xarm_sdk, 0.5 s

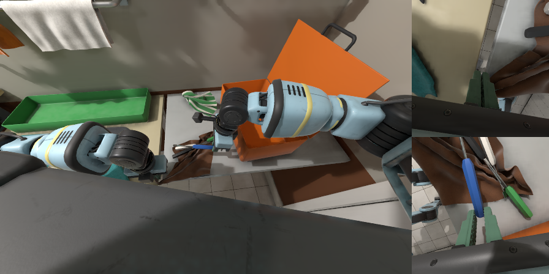R 429 17 859, -1 17 -99, 99 17 2, 14. L 297 211 814, 0 1 -100, 28 -96 -1, 2. Base. Head 9 57. Camera 179 11 1307, 53 9 -84, 16 -99 0
right.set_servo_cartesian([428.7, 16.7, 859.0, 178.9, -9.7, 99.7])
right.set_gripper_position(111)
left.set_servo_cartesian([297.5, 210.6, 814.1, -179.4, -0.2, 16.4])
left.set_gripper_position(15)
base.move(0.0, 0.0, 0.0)
head.move(9.3, 57.2)

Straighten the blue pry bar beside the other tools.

right.set_servo_cartesian([389.9, 36.1, 847.3, 179.2, -15.8, 84.8])
right.set_gripper_position(0)
left.set_servo_cartesian([297.5, 210.5, 814.2, -179.3, -0.2, 16.4])
left.set_gripper_position(8)
head.move(9.2, 57.2)
